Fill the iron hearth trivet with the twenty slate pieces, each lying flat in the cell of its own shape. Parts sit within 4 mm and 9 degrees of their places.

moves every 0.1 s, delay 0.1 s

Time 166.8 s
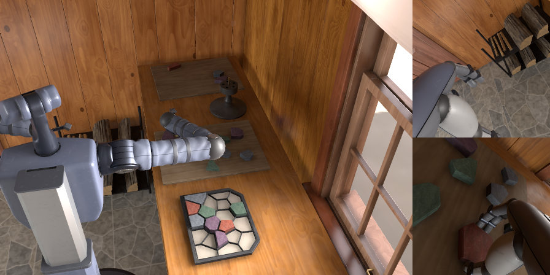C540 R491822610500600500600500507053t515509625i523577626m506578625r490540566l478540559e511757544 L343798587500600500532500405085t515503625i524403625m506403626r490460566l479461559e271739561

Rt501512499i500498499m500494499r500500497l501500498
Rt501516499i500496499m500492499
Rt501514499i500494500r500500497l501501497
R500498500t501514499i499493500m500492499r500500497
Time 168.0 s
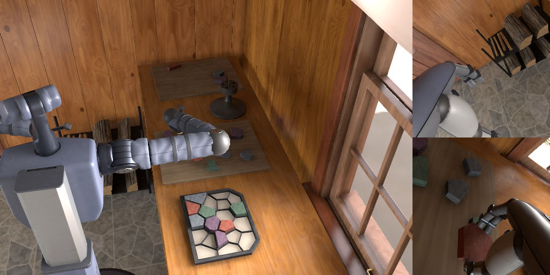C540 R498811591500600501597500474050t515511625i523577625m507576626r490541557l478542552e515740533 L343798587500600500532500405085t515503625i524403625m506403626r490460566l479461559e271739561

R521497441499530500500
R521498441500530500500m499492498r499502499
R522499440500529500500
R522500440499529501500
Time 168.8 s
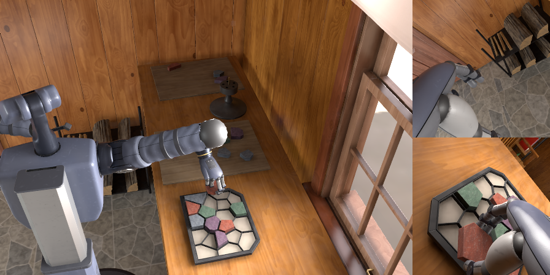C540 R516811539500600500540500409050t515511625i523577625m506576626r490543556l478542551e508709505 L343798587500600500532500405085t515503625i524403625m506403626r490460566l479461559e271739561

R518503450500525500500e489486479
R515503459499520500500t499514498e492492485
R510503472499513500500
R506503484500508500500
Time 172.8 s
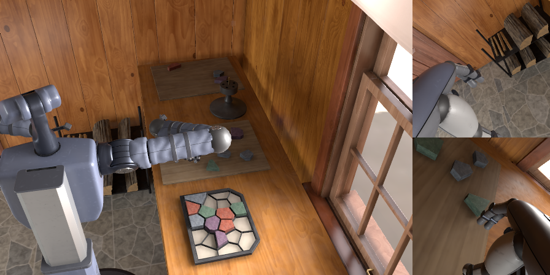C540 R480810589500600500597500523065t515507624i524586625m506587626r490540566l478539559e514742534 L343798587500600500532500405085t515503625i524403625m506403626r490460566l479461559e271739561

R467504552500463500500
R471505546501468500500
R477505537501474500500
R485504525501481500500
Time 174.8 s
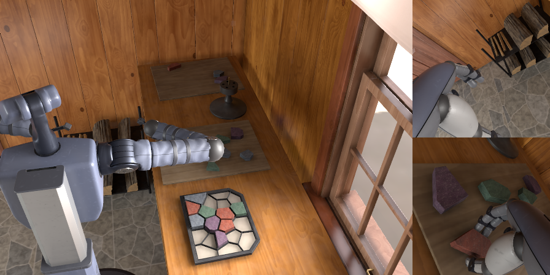C540 R465822613500600500569500573035t515520624i523570625m506569626r490540566l478539559e510760544 L343798587500600500532500405085t515503625i524403625m506403626r490460566l479461559e271739561

Rt500504500i500495500m500494499
Rt500501500i500495500m500500499
Rt500503500i500499500m500498499
Rt500508499i500498499m500496499r500501499l501500499
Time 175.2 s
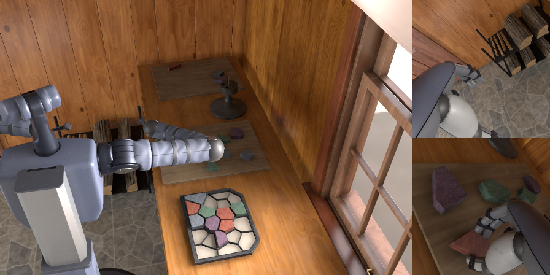C540 R465822613500600500569500573032t515520625i524567626m506567625r490540566l478539559e510760544 L343798587500600500532500405085t515503625i524403625m506403626r490460566l479461559e271739561

Rt501513497i499496498m500493498r500500497l501500497
Rt501514497i499494498m500493498
Rt501514497i499493499m500492498r500500497l501500497
Rr500500497
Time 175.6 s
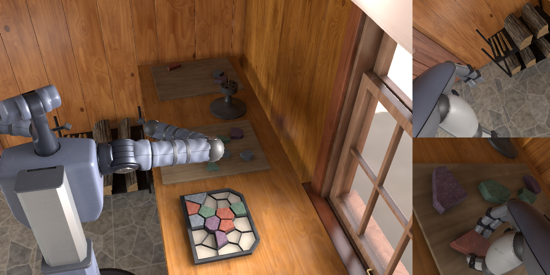C540 R465822613500600500569500573029t516522624i523567625m506566626r490540563l479539556e510760544 L343798587500600500532500405085t515503625i524403625m506403626r490460566l479461559e271739561

R500498500m500492497r500500497l501501498
R500491500r500500497l500500498
R501482499
R504477495500504500500r500501497l500500498
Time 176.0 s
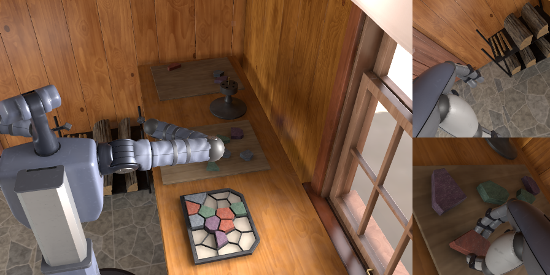C540 R465818613500600500569500573029t516522624i523566626m507565626r490540559l479539554e510758544 L343798587500600500532500405085t515503625i524403625m506403626r490460566l479461559e271739561

R509477489500510500500
R517484479500520500500
R525492470500529500500t500514497r499501499l500501499
R529496465500534500500
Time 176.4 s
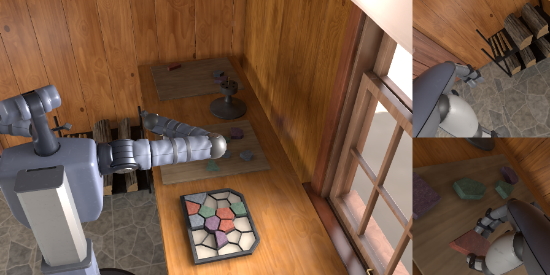C540 R472811605500600501586500551029t516522624i523566626m507565626r490541557l479540552e512752541 L343798587500600500532500405085t515503625i524403625m506403626r490460566l479461559e271739561

R531497462499536500500
R532497461499537500500r500502499l500501499
R532498461499537500500
R532499461500537500500
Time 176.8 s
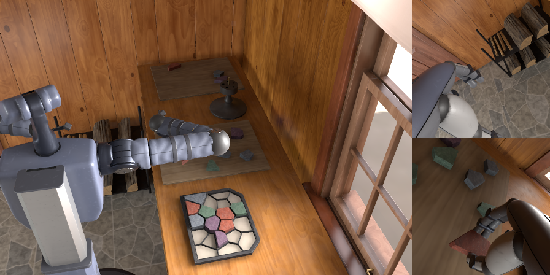C540 R485810588500600500600500498029t516522624i523566626m507565626r490543556l478541551e515741534 L343798587500600500532500405085t515503625i524403625m506403626r490460566l479461559e271739561

R532500461500537500500e501470479
R532500461499537500500
R532500461499537500500
R532501461499537500500
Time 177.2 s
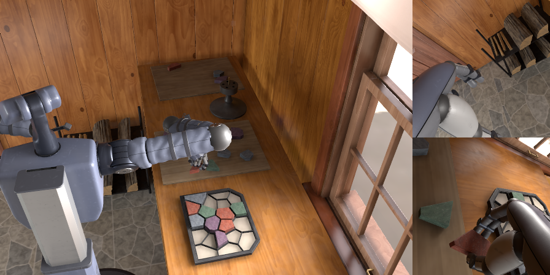C540 R498810573500600501587500452029t516522624i523566626m507565626r490543556l478541551e515731527 L343798587500600500532500405085t515503625i524403625m506403626r490460566l479461559e271739561

R532502461499537500500
R532502462500536500500
R531503463500535500500
R527503467500531500500
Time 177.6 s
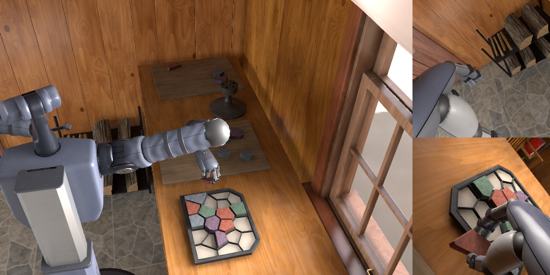C540 R513812554500600500543500410029t516522624i523566626m507565626r490543556l478541551e512716516 L343798587500600500532500405085t515503625i524403625m506403626r490460566l479461559e271739561

R522503474500525500500
R515503482499517500500
R509503489499510500500e501501495
R503501495500505500500
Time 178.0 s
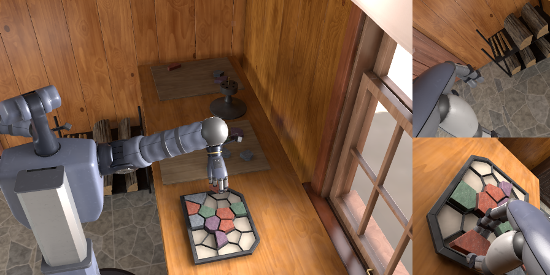C540 R520813546500600500516500401029t516522624i523566626m507565626r490543556l478541551e511714512 L343798587500600500532500405085t515503625i524403625m506403626r490460566l479461559e271739561

hold
hold
hold
R500506499500498500500
R500512498500497500500
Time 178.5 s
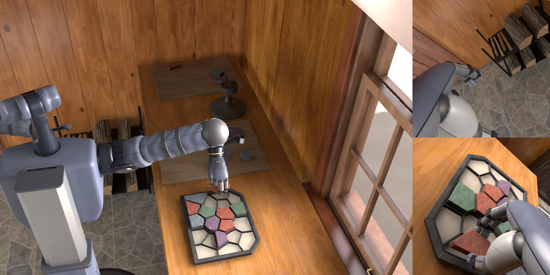C540 R520814545500600500514500401029t516522624i523566626m507565626r490543556l478541551e511714512 L343798587500600500532500405085t515503625i524403625m506403626r490460566l479461559e271739561

R500514498
R499512499500499500500
R499509500
R500505500
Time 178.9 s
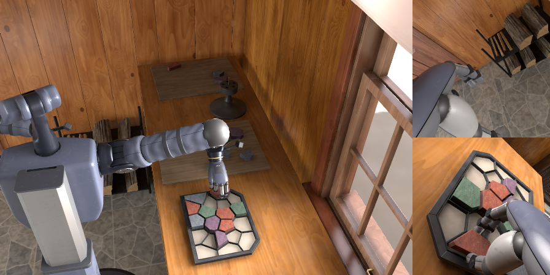C540 R520819545500600500517500401029t516522624i523566626m507565626r490543556l478541551e512716514 L343798587500600500532500405085t515503625i524403625m506403626r490460566l479461559e271739561

R500502500
hold
hold
R500500500t501511498i500495499m499495499
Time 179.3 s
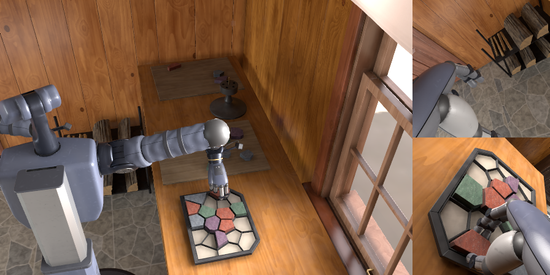C540 R520821545500600500517500401029t516522624i523566626m507565626r490543556l478541551e512717515 L343798587500600500532500405085t515503625i524403625m506403626r490460566l479461559e271739561

R500501500t500504500i500498500m500498500
R500500500t500499500i500501500m500501500
R500499500t500498500i500502500m500502500
R500498500t500497500i500504500m500504500
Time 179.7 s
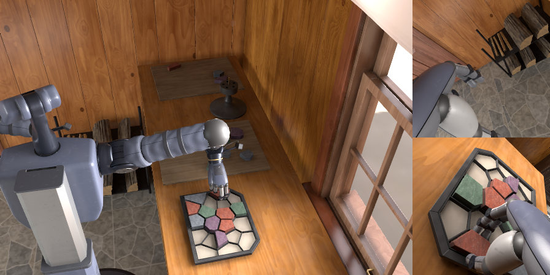C540 R520821545500600500517500401033t516520625i524568626m506567626r490543556l478541551e512717515 L343798587500600500532500405085t515503625i524403625m506403626r490460566l479461559e271739561

R500495500t500496500i500504500m500504500
R500490499t500490499i500513499m500513499r500498503l500500503
R499485500t500486499i500517499m500518499r500498506l500499503
R498480506500504500500t500491500r500499504l501498506
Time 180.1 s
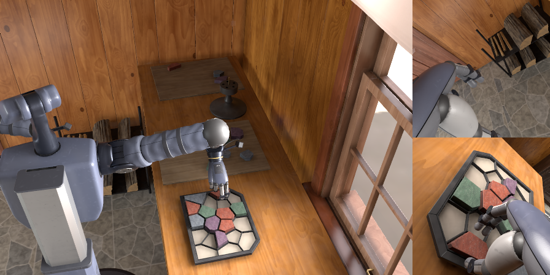C540 R520817545500600500517500401056t516510624i524581625m506580625r490541559l478541553e511715513 L343798587500600500532500405085t515503625i524403625m506403626r490460566l479461559e271739561

R497480514500511500500r500500502l500499504
R494486527500521500500r500500502l500500503
R491493539500530500500
R490498546500535500500r500500502l501500502
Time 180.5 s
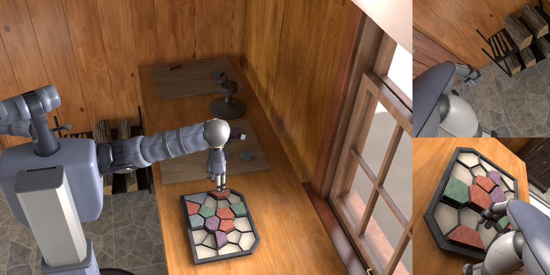C540 R518810556500600500488500401067t515506625i524587625m506587625r490541562l478540557e513719517 L343798587500600500532500405085t515503625i524403625m506403626r490460566l479461559e271739561

R490501548500537500500r500500502
R489502549500538500500r500500502
R488503547500537500500r500500502l500499501
R490505541501532500500
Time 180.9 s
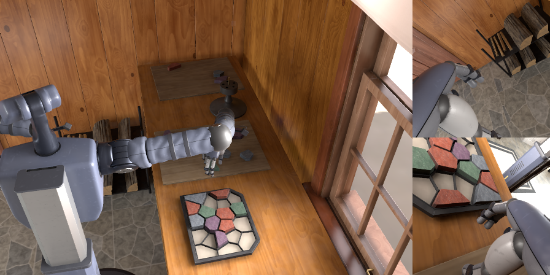C540 R513811577500600499436499423067t515506625i524587625m506587625r490541565l479539559e515734528 L343798587500600500532500405085t515503625i524403625m506403626r490460566l479461559e271739561

R492506534501526500500r500499501
R495505523501518500500
R497504513501511500500
R498502506501505500500
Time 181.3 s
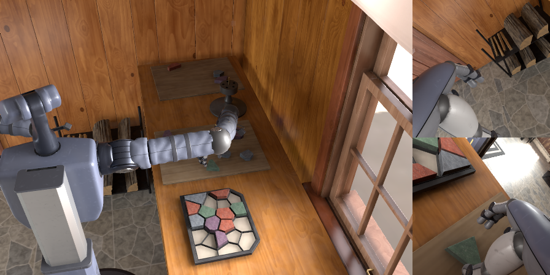C540 R511813588500600500417499445067t515506625i524587625m506587625r490540566l478539560e515741533 L343798587500600500532500405085t515503625i524403625m506403626r490460566l479461559e271739561

R499501502
hold
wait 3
R501500499
hold
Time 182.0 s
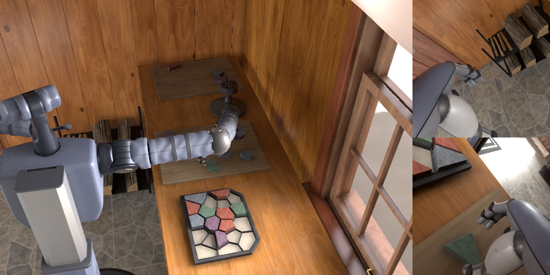C540 R511813588500600500416500446067t515506625i524587625m506587625r490540566l478539560e515741533 L343798587500600500532500405085t515503625i524403625m506403626r490460566l479461559e271739561

R500500499
hold
hold
R500506499500501500500t500503500i500495500m500496500
R499513499t500504500i500494500m500495500
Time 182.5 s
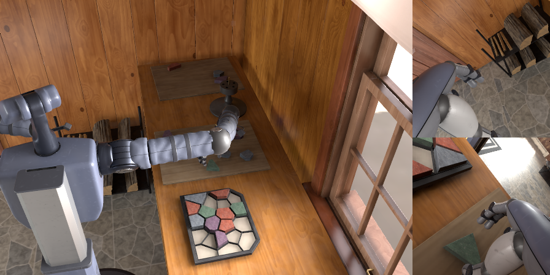C540 R511814588500600500416500446066t515506625i524587625m506587625r490540566l478539560e515741533 L343798587500600500532500405085t515503625i524403625m506403626r490460566l479461559e271739561

R499516499t500504500i500494500m500495500
R500515500t499504500i500494500m500495500
R500511500t499504500i500495500m500495500
R500508500t500504500i500495500m500495500
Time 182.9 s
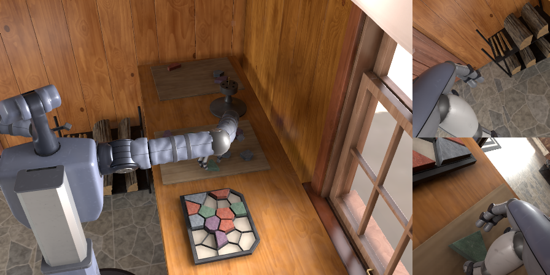C540 R511820588500600500416500446054t515511625i524579625m506581625r490540566l478539560e514743534 L343798587500600500532500405085t515503625i524403625m506403626r490460566l479461559e271739561

Rt500504500i500495500m500495500
Rt500504500i500496500m500495500
Rt500504500i500496500m500495500
Rt500504500i500496500m500495500
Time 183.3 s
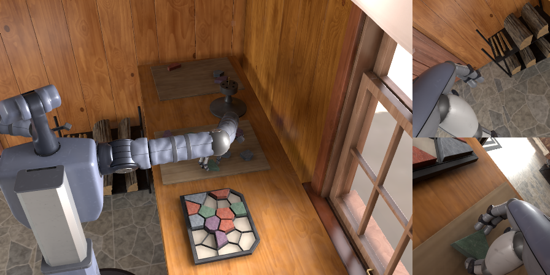C540 R511822588500600500416500446043t515516625i524574625m506574625r490540566l478539560e514744535 L343798587500600500532500405085t515503625i524403625m506403626r490460566l479461559e271739561

Rt500505500i500496500m500495500
Rt500502500i499500500m500499500
Rt500507499i499499500m500498499r500500499l501501499
Rt501512498i499496499m500496498r500500497l501500497
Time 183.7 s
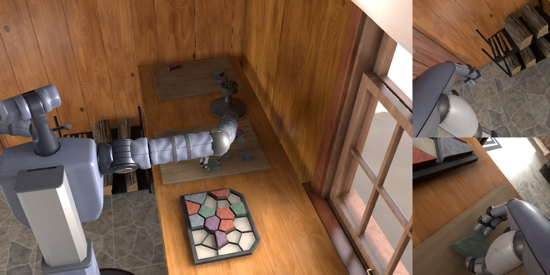C540 R511822588500600500416500446039t515517625i523572625m506572625r490540566l479539559e514743535 L343798587500600500532500405085t515503625i524403625m506403626r490460566l479461559e271739561

R499499500t501514497i500494499m500494498l501500497
R499491500t501512498r500500497l501500497
R499481498500501499500t501513498i499492499m500492498r500500497l501501497
R499476491
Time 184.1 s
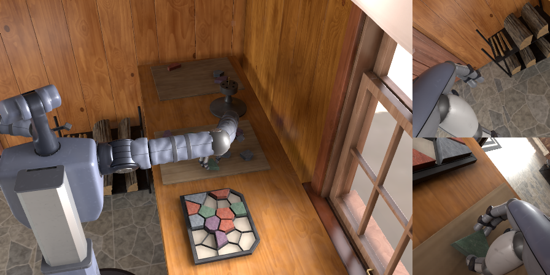C540 R510818588500600500415500447037t515519624i524571625m506571625r490540562l479539555e515741534 L343798587500600500532500405085t515503625i524403625m506403626r490460566l479461559e271739561

R499477482500502500500r500500497l500500498
R499484465500503500500l500500498e501468472
R499492450500504500500m500494498r500501497l500500498e498461464
R498495440500505501500e493456462
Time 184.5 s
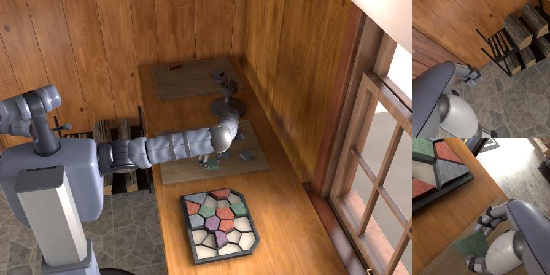C540 R510811574501600500413501450037t515519625i524570626m506571625r490540558l479540553e515727522 L343798587500600500532500405085t515503625i524403625m506403626r490460566l479461559e271739561

R498496436499506501500e488455462
R498497435500506500500r499501499l500501499e486462462
R498498436500506500500e484469463
R498499436499506501500e483474465
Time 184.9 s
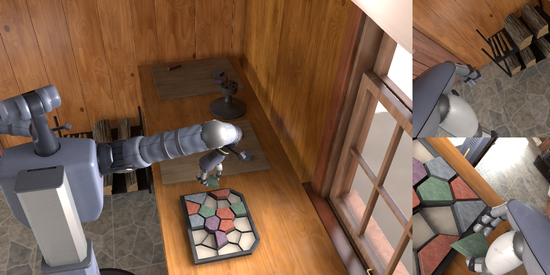C540 R509810545501600500409501458037t515519625i524570626m506571625r490541557l479541552e509710505 L343798587500600500532500405085t515503625i524403625m506403626r490460566l479461559e271739561

R498500436499506501500r500502499l500501499e482478466
R498501436500506500500e481481467
R497501436500506500500e481484469
R497502436499505500500e481488471
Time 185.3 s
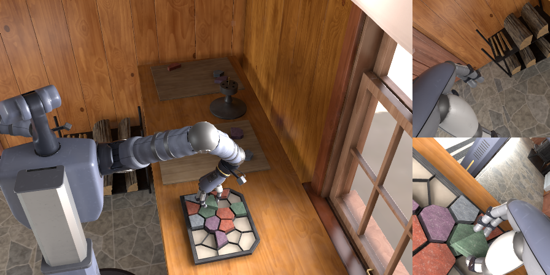C540 R508811517500600501405500467037t515519625i524570626m506571625r490543556l478542551e500702490 L343798587500600500532500405085t515503625i524403625m506403626r490460566l479461559e271739561

R498503437499505500500e483489479
R498504445499505500500e489488494
R499504456499504500500e495489506
R500503470499503500500e500493511
